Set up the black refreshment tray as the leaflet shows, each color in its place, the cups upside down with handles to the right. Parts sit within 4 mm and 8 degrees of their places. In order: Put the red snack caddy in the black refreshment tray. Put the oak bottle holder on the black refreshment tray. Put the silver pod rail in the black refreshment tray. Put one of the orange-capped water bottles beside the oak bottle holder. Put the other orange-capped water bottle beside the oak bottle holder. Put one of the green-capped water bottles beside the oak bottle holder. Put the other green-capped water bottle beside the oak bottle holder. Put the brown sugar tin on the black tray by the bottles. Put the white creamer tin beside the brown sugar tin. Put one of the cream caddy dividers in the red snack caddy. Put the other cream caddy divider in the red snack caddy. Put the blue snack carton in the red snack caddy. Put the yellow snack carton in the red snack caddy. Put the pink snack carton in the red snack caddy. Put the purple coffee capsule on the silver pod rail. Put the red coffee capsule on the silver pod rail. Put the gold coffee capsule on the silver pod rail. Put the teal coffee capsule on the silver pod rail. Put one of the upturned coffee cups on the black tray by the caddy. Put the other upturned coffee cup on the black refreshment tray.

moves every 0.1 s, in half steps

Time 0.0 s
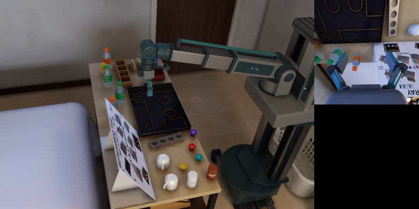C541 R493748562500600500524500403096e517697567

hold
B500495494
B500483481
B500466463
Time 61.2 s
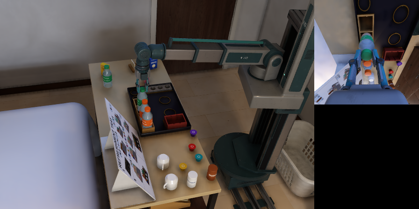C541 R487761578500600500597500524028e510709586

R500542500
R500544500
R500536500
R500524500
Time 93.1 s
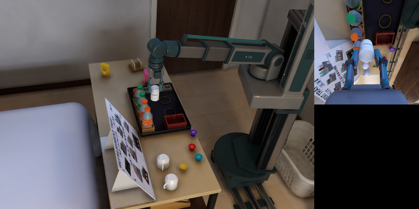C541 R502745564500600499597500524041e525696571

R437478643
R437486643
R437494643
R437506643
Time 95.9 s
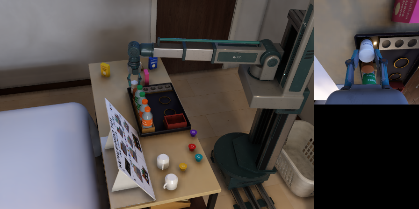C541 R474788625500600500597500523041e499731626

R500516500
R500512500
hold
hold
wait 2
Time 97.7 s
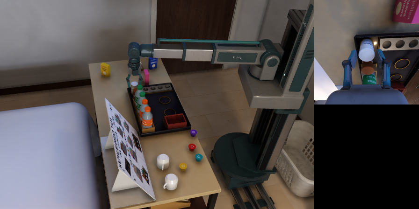C541 R474788625500600500597500524053e499732626

R496428554500496500500
R494440588500494500500
R492462614500490500500
R490484630500488500500
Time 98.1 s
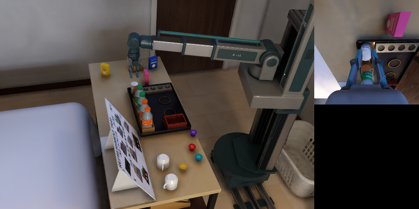C541 R473778636500600500596500526021e498724636

R488498638500488500500
R488504640500488500500
R488508642502490500500
R490510642502490500500
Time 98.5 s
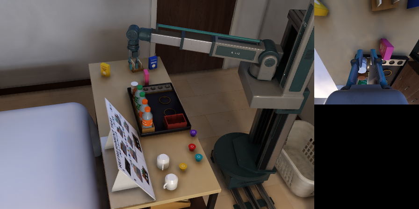C541 R471778655500600499595500532021e496723654

R490510642502490500500
R490516638500488500500
R489524634500490500500
R490534614500490500500
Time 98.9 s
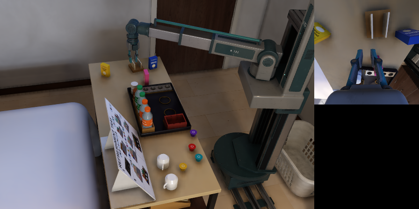C541 R469780679500600499593500538021e493725673

R493542592
R495540560
R499532534502498500500
R498522514
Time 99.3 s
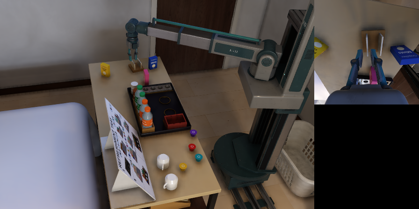C541 R468786691500600499591500541021e492730684

R499512504
hold
hold
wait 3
R502506500
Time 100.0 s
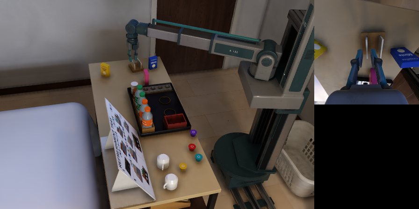C541 R468788691500600500591500541021e492732684

R502514500
R502528500
R500536500
R500532500
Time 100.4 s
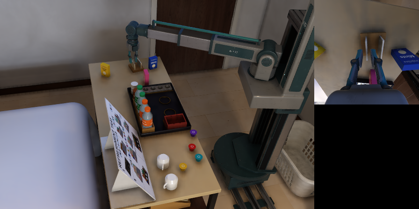C541 R468791691500600500591500541021e492735684

R500524500
hold
hold
hold
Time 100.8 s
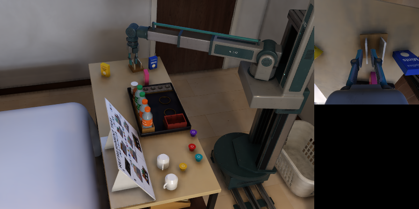C541 R468794691500600500591500541021e492737684

R500500500500500500479
hold
hold
hold
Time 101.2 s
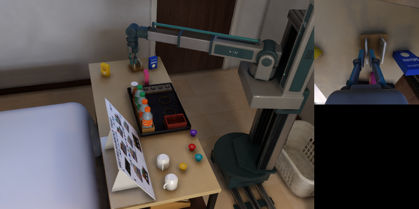C541 R468794691500600500591500541012e492737684

hold
hold
hold
hold
R500484500
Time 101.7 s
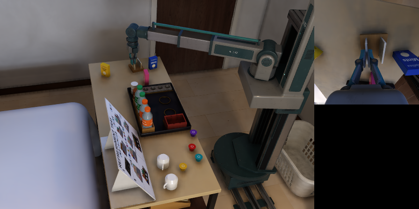C541 R468794691500600500591500541004e492737684

R500462498
R506430489500502500500
R514406474
R528396445
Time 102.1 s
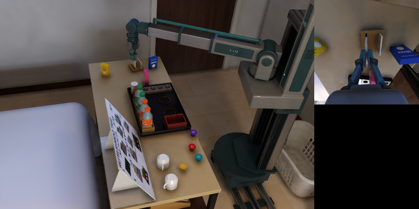C541 R469784689500600500592500540004e493730683

R542400419500504500500
R553416394
R561436381500504500500
R565454372498504500500
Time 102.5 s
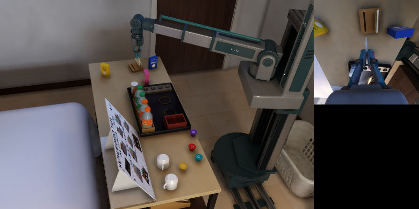C541 R477771674499600501592500538004e500718670

R567466368498506500500
R570478365498506498500
R570486363500506498500
R570492363500506500500
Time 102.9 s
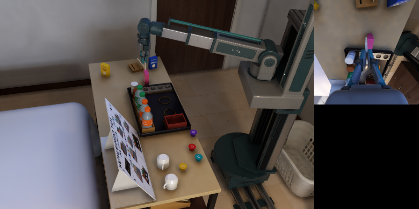C541 R488767653500600500593500536004e511714652

R570496363
R570500363498504500500
R570504363498504500500
R570508363498506500500
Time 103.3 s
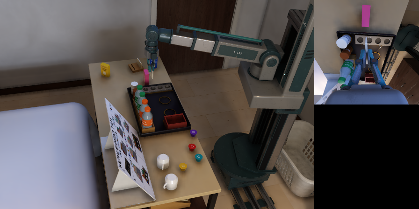C541 R498767634500600500594500534004e522714634

R570510363498506500500
R570512363500506500500
R570512363500506498500
R570514363
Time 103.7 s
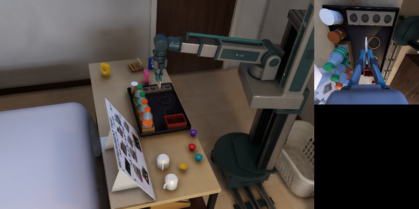C541 R510769610500600501595500530004e533716616

R572514363498506500500
R570516363
R570516363498506500500
R570516363
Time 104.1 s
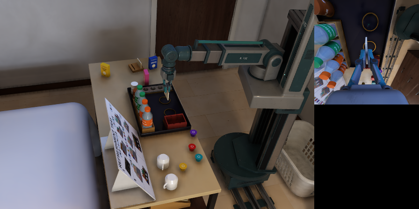C541 R521771589500600500596500527004e544718598

R570516363498506500500
R570522366
R564530374498506500500
R553542396
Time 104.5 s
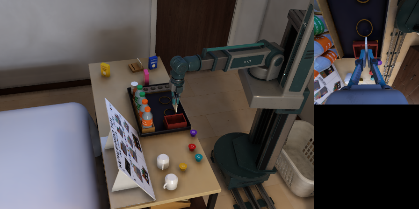C541 R532775569499600500597500525004e553721582

R540548421
R525542453
R514530476
R505518491
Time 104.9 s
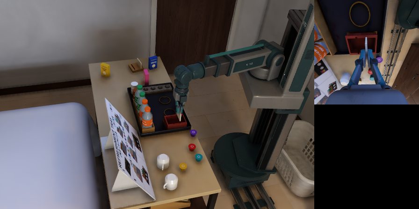C541 R536781561500600500597500524004e557726574

hold
hold
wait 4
R500502500
R500506498502502500500
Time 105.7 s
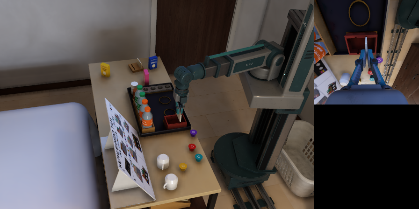C541 R536782561500600500597500524004e557727573

R500508498
R500512498
R500512500500500500500
R500514500
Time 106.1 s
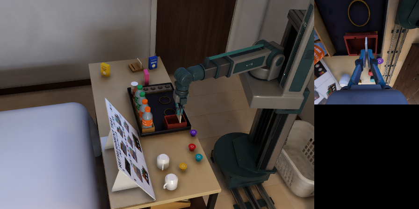C541 R536784560500600500597500523004e557728573

hold
R500506500
hold
hold
R500514500
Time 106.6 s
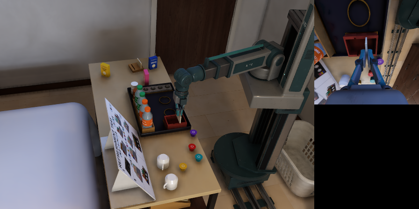C541 R536785560500600500597500523004e557729573

R500526500
R500538500
R500540500
R500532500
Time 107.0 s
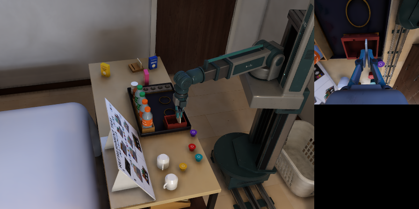C541 R536789560500600500597500523004e557733573

R500522500
hold
hold
R500502500
